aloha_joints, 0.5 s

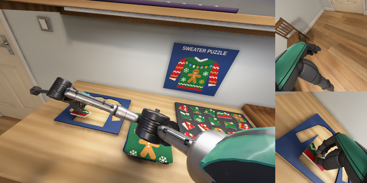R joints 66 10 -53 74 12 -97 73, 638 -73 75, 1 0 -100, 84 -55 1, 6, tips 16 36 125, 24 57 126, 7 57 126, -10 41 62, -21 40 56. L joints -16 36 65 132 54 -99 8, 300 521 166, 1 -1 -100, -91 -41 0, 96, tips 15 12 123, 21 -106 124, 4 -106 125, -13 -107 122, -28 -104 102. Torso joints 225. Base. Head -34 27. Camera 142 -51 495, 66 -50 -56, -55 -83 8
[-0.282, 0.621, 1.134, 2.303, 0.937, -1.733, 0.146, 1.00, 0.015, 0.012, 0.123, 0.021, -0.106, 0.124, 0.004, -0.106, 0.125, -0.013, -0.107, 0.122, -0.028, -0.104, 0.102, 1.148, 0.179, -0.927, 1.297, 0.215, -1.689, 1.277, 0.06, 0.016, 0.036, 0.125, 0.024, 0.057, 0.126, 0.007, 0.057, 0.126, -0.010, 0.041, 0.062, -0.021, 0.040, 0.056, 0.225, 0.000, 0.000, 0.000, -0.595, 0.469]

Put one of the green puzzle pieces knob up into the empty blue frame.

[-0.282, 0.621, 1.135, 2.303, 0.938, -1.734, 0.146, 1.00, 0.015, 0.012, 0.123, 0.021, -0.106, 0.124, 0.004, -0.106, 0.125, -0.013, -0.107, 0.122, -0.028, -0.104, 0.102, 1.128, 0.194, -0.935, 1.327, 0.207, -1.675, 1.280, 0.00, 0.016, 0.040, 0.124, 0.023, 0.055, 0.125, 0.007, 0.055, 0.125, -0.010, 0.041, 0.062, -0.021, 0.040, 0.056, 0.225, 0.000, 0.000, 0.000, -0.595, 0.470]
